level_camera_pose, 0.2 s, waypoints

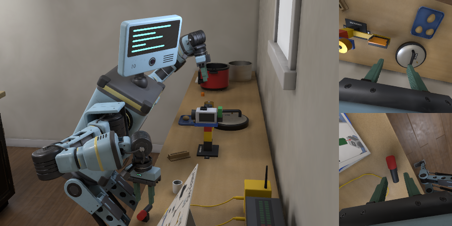R -107 714 1145, 0 100 0, -91 0 43, 41. L 172 492 1937, 21 98 -4, 16 1 99, 58. Base. Camera 792, -1 33 94, 100 3 0
R473679536500600500409500543041 L543623734521598496516501599058 B500500500

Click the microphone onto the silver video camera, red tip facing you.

R473681535
